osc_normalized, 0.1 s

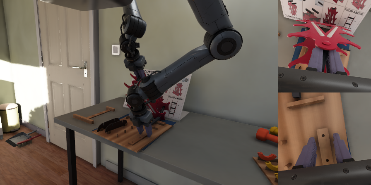R 246 -99 27, 41 -3 -91, -5 -100 0, 38. L 364 14 265, 64 5 -77, 8 -100 0, 15. Base. Camera -415 -477 400, 82 52 -24, 54 -84 4

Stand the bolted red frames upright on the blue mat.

[-0.005, -0.001, 0.000, 0.000, 0.000, 0.000, 1.00, 0.000, 0.000, 0.000, 0.000, 0.000, 0.000, 1.00, 0.000, 0.000, 0.000]
